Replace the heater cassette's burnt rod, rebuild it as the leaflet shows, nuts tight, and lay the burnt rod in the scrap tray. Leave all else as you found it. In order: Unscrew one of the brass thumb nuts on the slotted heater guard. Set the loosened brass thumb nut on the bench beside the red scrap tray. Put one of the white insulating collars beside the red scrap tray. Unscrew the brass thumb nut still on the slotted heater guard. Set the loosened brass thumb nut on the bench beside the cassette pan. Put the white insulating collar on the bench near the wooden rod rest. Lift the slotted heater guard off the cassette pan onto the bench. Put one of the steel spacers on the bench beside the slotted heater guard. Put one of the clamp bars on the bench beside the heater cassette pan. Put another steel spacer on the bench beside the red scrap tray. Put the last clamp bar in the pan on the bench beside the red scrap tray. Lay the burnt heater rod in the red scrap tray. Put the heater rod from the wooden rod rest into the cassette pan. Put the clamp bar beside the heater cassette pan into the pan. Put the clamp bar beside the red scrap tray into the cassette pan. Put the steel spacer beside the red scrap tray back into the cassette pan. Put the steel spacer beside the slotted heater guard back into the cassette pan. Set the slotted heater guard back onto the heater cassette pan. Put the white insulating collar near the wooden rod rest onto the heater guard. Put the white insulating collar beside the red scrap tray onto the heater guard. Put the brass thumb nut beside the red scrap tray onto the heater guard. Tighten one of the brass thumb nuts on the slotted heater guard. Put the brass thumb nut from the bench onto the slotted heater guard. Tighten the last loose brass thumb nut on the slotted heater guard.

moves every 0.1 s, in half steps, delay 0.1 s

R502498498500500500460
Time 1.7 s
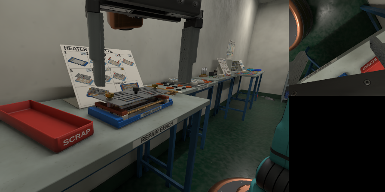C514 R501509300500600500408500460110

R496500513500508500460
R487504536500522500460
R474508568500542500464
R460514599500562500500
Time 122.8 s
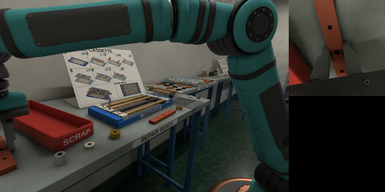C514 R423555321500600499437500422031

R506408503500498502500
R516376513500488502500
R531364530500474500500
R559386557500456500500
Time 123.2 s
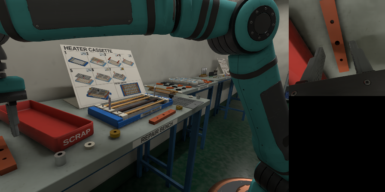C514 R423543322500600499439499421044

R583422582500442500500
R604458602500434500500
R616480614502430500500
R621492619502428500500
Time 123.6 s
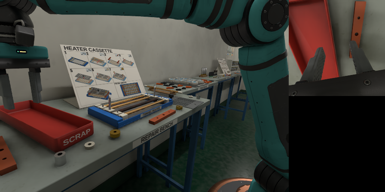C514 R434529333500600499463499407044

R623494621500428500500
R623494621500428500500
R623496621500428500500
R623496621502428500500
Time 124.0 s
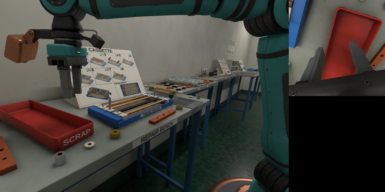C514 R453528353500600499503499400044

R623496621502428500500
R624494623500428498500
R625494621500428498500
R623496621500432498500
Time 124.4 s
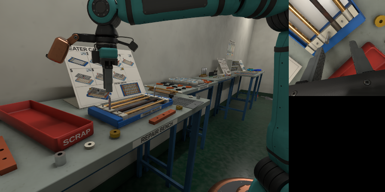C514 R472528373500600500542500409044

R616496616502436500500
R598496599502450500500
R578496577500464500500
R549496547
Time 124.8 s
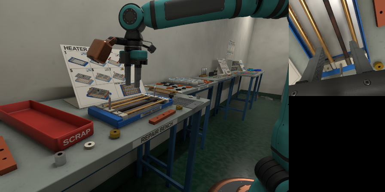C514 R490527393500600500572500431044

R524496523500492498500
hold
hold
hold
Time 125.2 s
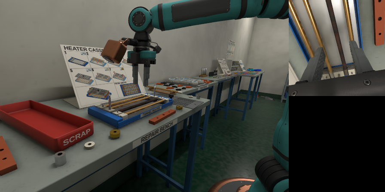C514 R496527399500600499578499437044

R504528501502500500483
R504562503
R504596503
R504610501
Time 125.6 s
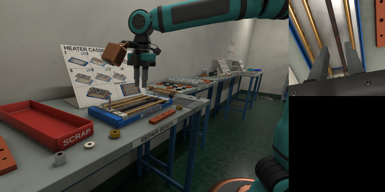C514 R496531399501600500578500437027

R504598499
R504574499
R504542499
hold
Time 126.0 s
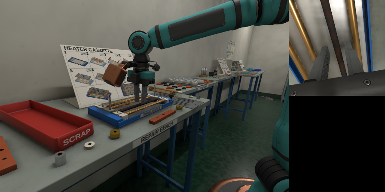C514 R496547399501600500578500437027

hold
hold
hold
R502498500500500500473
hold
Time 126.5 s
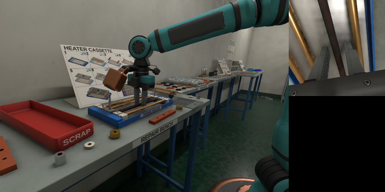C514 R497550399501600500578500437027

hold
hold
R502486498
R502468498
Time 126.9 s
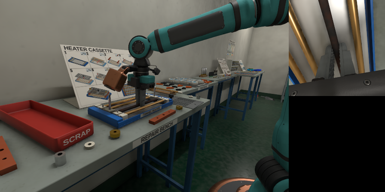C514 R496550399501600500578500437011

R500438498
R500406498
R500392498
R500396498
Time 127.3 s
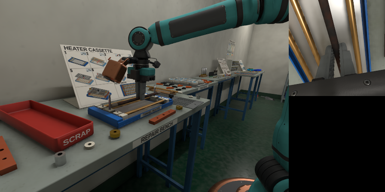C514 R496540399501600500578500437011

R484420489500508500500
R456448476500522500500
R422472458500538500500
R392488442500554500500
